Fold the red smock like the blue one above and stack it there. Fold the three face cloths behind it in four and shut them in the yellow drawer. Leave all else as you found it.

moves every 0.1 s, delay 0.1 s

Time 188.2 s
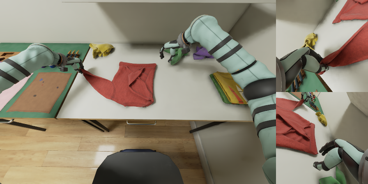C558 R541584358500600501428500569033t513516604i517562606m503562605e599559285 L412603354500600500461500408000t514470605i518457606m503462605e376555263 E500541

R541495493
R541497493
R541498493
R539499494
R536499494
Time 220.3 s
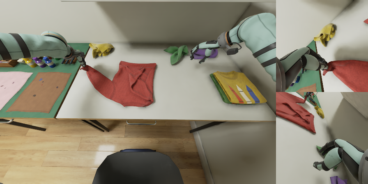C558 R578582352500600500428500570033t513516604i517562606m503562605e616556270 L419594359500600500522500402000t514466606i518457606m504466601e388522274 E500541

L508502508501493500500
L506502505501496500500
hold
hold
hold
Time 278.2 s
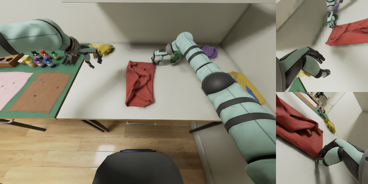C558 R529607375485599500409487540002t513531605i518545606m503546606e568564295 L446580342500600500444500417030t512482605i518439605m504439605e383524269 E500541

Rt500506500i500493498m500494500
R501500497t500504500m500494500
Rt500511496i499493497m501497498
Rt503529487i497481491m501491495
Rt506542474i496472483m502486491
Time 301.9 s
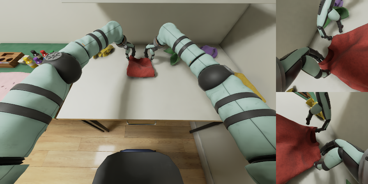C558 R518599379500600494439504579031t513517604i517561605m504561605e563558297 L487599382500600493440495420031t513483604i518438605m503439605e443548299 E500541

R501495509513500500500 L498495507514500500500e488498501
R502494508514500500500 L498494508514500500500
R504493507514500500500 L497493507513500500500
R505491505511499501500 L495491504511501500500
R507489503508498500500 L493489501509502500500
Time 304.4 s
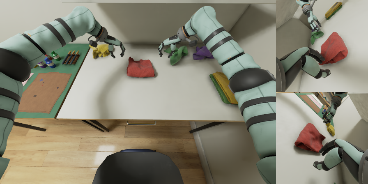C558 R538584365500600501407500536031t513517604i517561605m504561605e586556292 L471583364500600500407500463031t513483604i518439605m503439605e412540294 E500541

hold
hold
R499499499
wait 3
R495500494502501500500 L505500494503500500500
R491502488505501500500 L511502489506500500500
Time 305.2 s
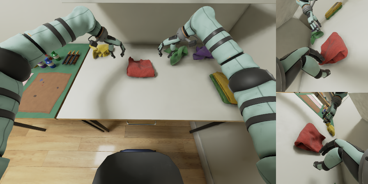C558 R538584365500600501407500536031t513517604i517561605m504561605e587557291 L471583364499600500407500463031t513483604i518439605m503439605e411540294 E500541

R488502484509501500500 L513503486509499500500
R486503483511502501500 L515504484511498499500
R485504482511502501500 L516504483512498499500
R484505481511501501500 L517505483512498500500
R484506481512501501500 L517507483512499500500
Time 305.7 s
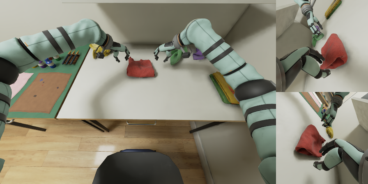C558 R531586358500599517408493538031t513517604i517561605m504561605e594563286 L478586358500598518408507462031t513483604i518439605m503439605e405540291 E500541

R484508482511502501500 L516508483511499499500e497499499
R486510485508501500500 L515511485508499499500
R488513488505500500500 L513514489505500499500
R489517491 L511517493
R491520494 L508520494
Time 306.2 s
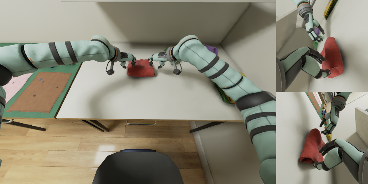C558 R523591350500594534409486539031t513517604i517561605m504561605e598571281 L487591351500594534409514462031t513483604i518439605m503439605e403540290 E500541

R495520496 L505520496
R498520497 L502519497
R499517498 L501517498
R499514499 L500514499
R500508499 L500508499
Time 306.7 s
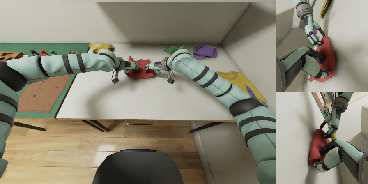C558 R520603348500594534409486538031t513517604i517561605m504561605e596578279 L490603349501594535409515462031t513483604i517439605m503439605e405549291 E500541

R500503499
Lt501495499i501503500m500502499
Rt500505500i501497500m500499500 Lt501489498i501506499m500503499
Rt501510498i501494499m500497499 Lt501487497i500508499m500504499
Rt501512498i501492499m500496499
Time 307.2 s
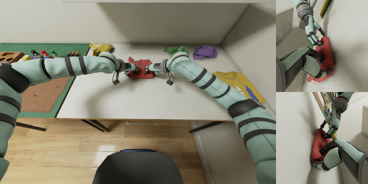C558 R520605349499594535409485538030t513518604i517561605m504561605e596579279 L490604350501594535409516462027t513479604i517439604m503440604e405549291 E500541

Rt500508498i500494499 L499503499t500497500i500505500
Rt500501500i500497500m500498500 Lt500501501i501504500m500501500
Lt500503501i501503500
R501499500t500496501i500499500m500500501 L499500500t500504501i501502500m500500501
R501492501t500492502i501504501m500505501 L498494501t500508501i501498500m500496501
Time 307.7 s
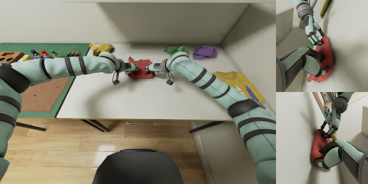C558 R520605349499594534409485538019t513526603i517558605m504557604e596579279 L490604350502594535409516462020t513474603i517440605m503442604e405550291 E500541

R502486502t500486502i501510501m500510501 L497488502t500514502i501492501m500490501
R502481503t500484501i500512501m500512501 L497482503t500515501i501490500m500488500
R503478506i500511500m500509500 L496479505t500512500i500490500m500491500
R505480509 L494480509
R506483513i500502500 L493483512t500503500i500498500
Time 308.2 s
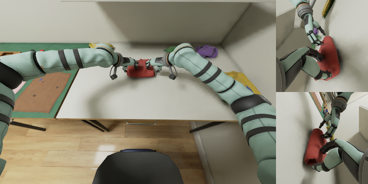C558 R522596351500594534409486538047t513510605i518570606m504570605e597574281 L488597352501594535409515462047t513490604i518430605m503430605e405544291 E500541

R506486515 L492487515
R507488516i500499500 L492489516
R506490514 L493491514
R504493510 L495493510
R502495504
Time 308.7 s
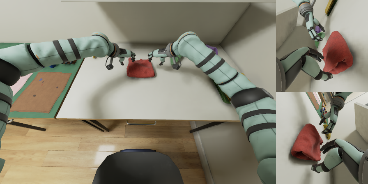C558 R525590359500594534409486538050t513508605i518570606m504571605e594569284 L484591360501594534409515462050t513492605i518429605m503430605e406541291 E500541

R501498500 L499498500
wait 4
L500499498
hold
hold
R498503499 L500503498
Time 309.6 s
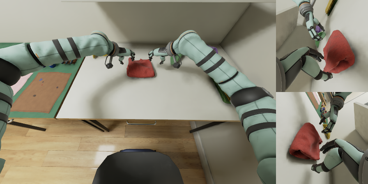C558 R526590360500594534409486538050t513508605i518570606m504571605e594569285 L484591361501594534409515462050t513492605i518429605m503430605e406541291 E500541

R496508498 L501508498
R495511498 L502512498e506505503
R495513498 L503513498
R495514498 L503513497
R495515498 L503515497
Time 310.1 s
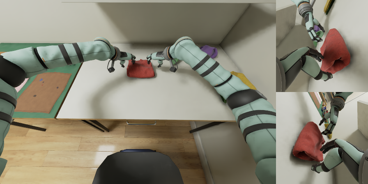C558 R523597360500594534409486538050t513508605i518570606m504571605e593572284 L484597361501594534409514462050t513492605i518429605m503430605e407543292 E500541

R497515498 L502515498
R497514498 L501513499
R498512499 L501511498
R499510499 L501509498
L501505498
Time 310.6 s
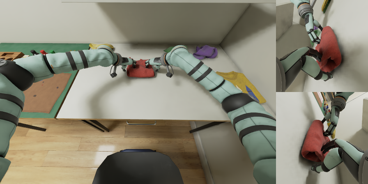C558 R522605360500594534409486538050t513508605i518570606m504571605e591576283 L485605360501594535409515462050t513492605i518429605m503430605e408548292 E500541

R500501499
L500502499i501501501
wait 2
Rt500504500i500497500m500496500 Lt500496500i501504500m500504500
Rt500505500i500495500m500495500 Lt500495500m500505500
Rm500495500 Lm500505500
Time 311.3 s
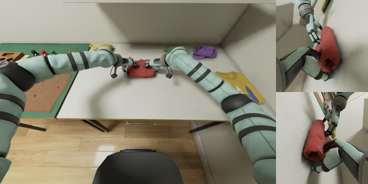C558 R522606360500594534409486538049t513508605i518570605m504570605e591577283 L486606361501594535409516462049t513492605i517429606m503430605e408549293 E500541

Rt500505500i500495500m500495500 Lt500496500i501505500m500505500
Rt500504500i500495500m500495500 Lt500496500m500505500
Rt500504500i500495500m500495500 Lt500496500m500505500
Rt500504500i500495500m500495500 Lt500496500i501505500m500505500
Rt500504500i500494500m500495500 Lt500496500m500505500
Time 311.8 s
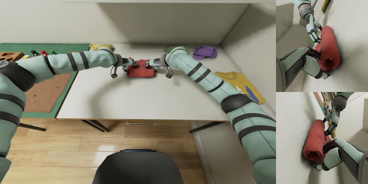C558 R522606360500594534409486538036t513515605i517565606m504562605e590577283 L486606361501594535409516462038t513485605i517431605m503438605e409549293 E500541

Rt500504500i500494500m500495500 Lt500496500m500505500
Rt500504500i500493500m500495500 Lt500496500i500505500m500505500
Rt500504500i500493499m500495500 Lt500495500m500505500
R500500499t499504500i500492499m500495500 Lm500506500
Rt499505500i500492499m500495500 L499502499t500495500i501505500m500506500
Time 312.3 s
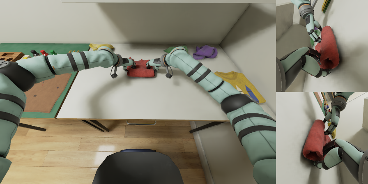C558 R522606360500594534409486538024t513521605i517560606m504554605e590577283 L486605361501594535409516462028t513479605i517433605m503444606e409549293 E500541

Rt500505500m500495500 Lt500496500m500507499
R500501500t500505500i501499500m500494500 Lt499496500i501505500m500507499
Rt500505500m500494500 Lt499495500m500508499
R501500499t500505500m500494500 Lt500495500i500505500m500507499
Rt500506499m500493499 Lt500495500i500505500m500502499
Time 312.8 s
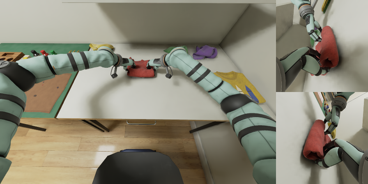C558 R521606360499594534409485538014t513527605i518558606m504548606e590578283 L486605361501594535409516462019t512474605i517435605m503449607e409549293 E500541

Rt500506500m500493499 Lt500494500i501505500
Rt500506500 Lt500494500i501506500
R500501499m500497498 Lt500493500i501502500
Rt500507499m500498498 Lt500493499
Rt500508499 Lt500492499
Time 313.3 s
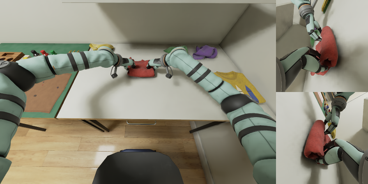C558 R521606360499594534409485538008t513531606i518558606m503546607e591578283 L486605361501594535409516462013t513468606i517435606m503449606e409549293 E500541

Rt500508499 Lt501486495i500509498m501506497
Rt500509498i500496499m500496498 L499502499t503472486i500520495m501512495
R500501500t502521491i499485496m501490496 Lt506462474i500529490m501517492
Rt505536480i499474490m501483492 Lt506463472i500527490m501518491
Rt507542471i499469486m502480489 Lt506464473
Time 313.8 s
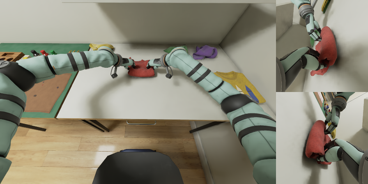C558 R521606360499594534409485538001t513537605i517556605m503547607e590577283 L486605361501594535409515462002t514460604i519442604m504448606e409549293 E500541

Lt505464473
R501501499i498474487 Lt503463473i492522491
Lt502462473
L499502499m504515493
hold
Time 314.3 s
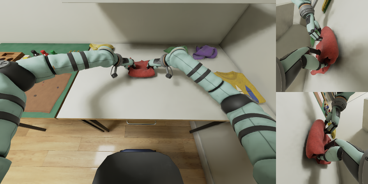C558 R521606360499594534409485538000t514540604i517553605m502546607e591578283 L486605361501594535409516462000t517460604i525444604m500452604e409549293 E500541

L499502499
Lm499515492
R501502500
Li492523491
R500501500 Lt501462473
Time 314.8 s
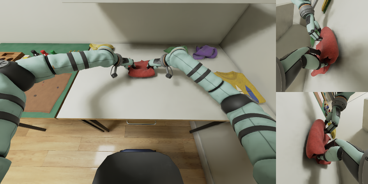C558 R522606360499594534409485538000t515540604i517553605m502545606e591578283 L486605361501594535409515462000t519460604i525443604m503453605e409549293 E500541

Lm501508496
L499503500t506472479i494526490m500502500
hold
Lm500502499
R501502500 Li495527489
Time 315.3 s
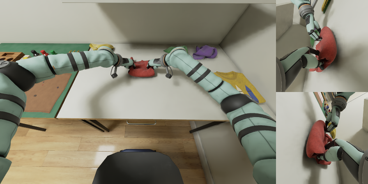C558 R521606360499594534409485538000t515540604i517553605m502544606e590578283 L486605361501594535409515462000t511448599i521441605m504465600e409549293 E500541

Lt508475481
hold
Lt507480484
Lt507488490m501503499
Lt505496497i494515493m500502500
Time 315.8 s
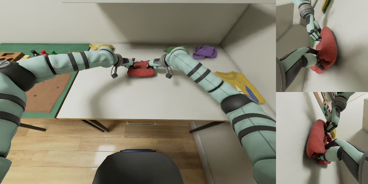C558 R521606360499594534409485538000t515540604i517554605m502544606e590578283 L486606361501594535409516462000t513430588i522452602m504467598e409549293 E500541

L497502499
Li494514494
Li493512495
hold
hold
Li494514494m500501500
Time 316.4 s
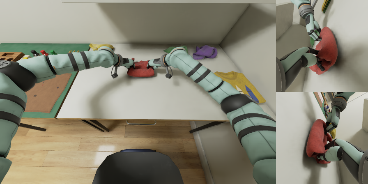C558 R521606360499594534409485538000t515540604i517554605m502544606e590578283 L486606361501594535409515462000t513430588i523454602m504469598e409549293 E500541

R501500500 L497500499
R501496499 L497496499i494514493
R501491499 L497491499i495515493
R502486498 L497486498500500501500
R502482497 L497483496
R501481495t504537473m501489493 L498482494t506495496
